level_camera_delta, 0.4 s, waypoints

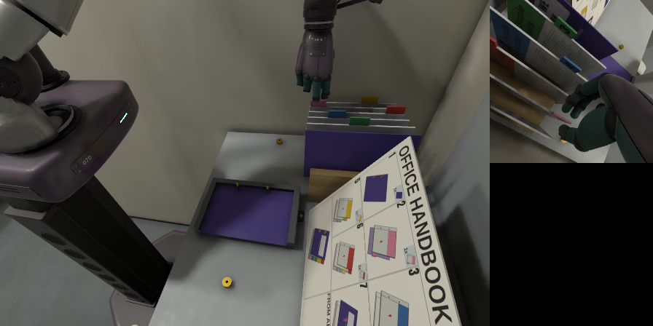R 136 364 566, 8 94 34, -22 35 -91, 16, tips 15 32 124, 24 63 125, 6 62 125, -10 40 66, -22 39 60. Base. Camera 586, -10 72 68, 99 13 0

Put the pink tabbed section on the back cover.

R497536501497500500494t500505500i500495500m500496501r500500499l500500500
